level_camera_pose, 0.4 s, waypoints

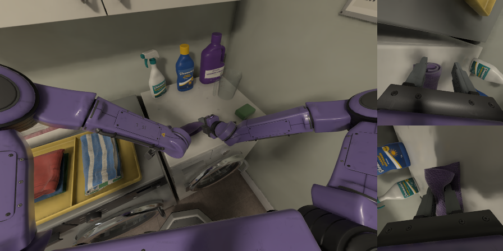R 69 532 435, -41 56 72, 27 83 -49, 23. L -109 509 333, -34 73 59, -36 -68 64, 53. Base. Head -8 52. Camera 565, 0 79 61, 100 0 0
R517633359459556572527583451023 L473627333466573559464432564053 B500500500 E500500

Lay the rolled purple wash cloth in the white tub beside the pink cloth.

R517633359459556572527583451022 L479621337487594531453467582056 E501500
